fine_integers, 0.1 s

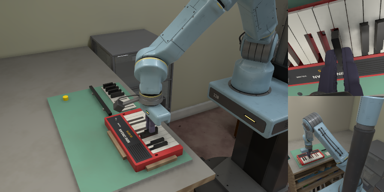R 568 90 66, 0 0 -100, -1 100 0, 8. Base. Camera 855 626 514, -39 -78 -49, -90 44 0
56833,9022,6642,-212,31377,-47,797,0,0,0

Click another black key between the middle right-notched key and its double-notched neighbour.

56829,9013,6542,-211,31338,75,9,0,6,0
